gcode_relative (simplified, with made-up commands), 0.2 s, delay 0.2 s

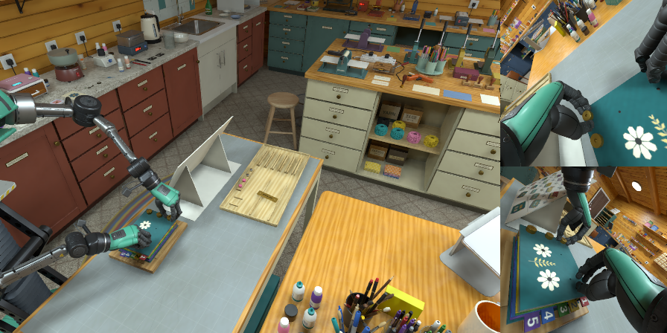R 517 75 82, 32 28 -91, 66 62 43, 2, tips 15 39 124, 23 56 126, 6 56 126, -10 40 66, -21 39 60. L 560 217 79, 0 1 -100, -98 21 0, 16, tips 16 -27 125, 24 -59 125, 7 -59 126, -11 -43 56, -22 -41 51. Base. Camera 988 -568 977, -12 78 -61, 99 17 1

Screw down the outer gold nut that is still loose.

T1 G91 G1 X0.0 Y0.0 Z0.0 A0.0 B0.0 C0.0 S16.9
T2 G91 G1 X-0.3 Y0.4 Z0.5 A-0.2 B-0.4 C22.7 S9.8
T2 M100 (thumb) -1.1 -9.8 -1.5
T2 M100 (index) -1.1 4.6 -1.0
T2 M100 (middle) -1.0 4.7 -1.6
T2 M100 (ring) 1.2 2.3 9.9
T2 M100 (little) 0.3 1.1 6.6
